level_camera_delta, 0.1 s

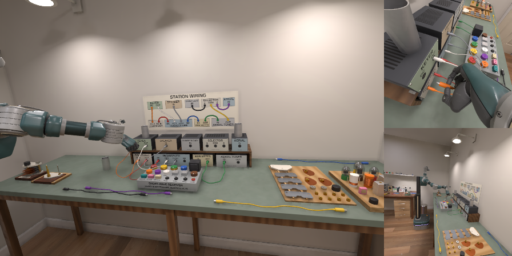R -440 391 1200, -7 90 44, 95 19 -24, 0, tips 18 35 106, 20 56 108, 7 46 62, -10 43 56, -22 42 51. Base. Camera 529, -1 21 98, 100 6 0

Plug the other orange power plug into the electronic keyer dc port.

R507504506501501500499t503512493i501489493m500500499r500500500l500500500 B500500500
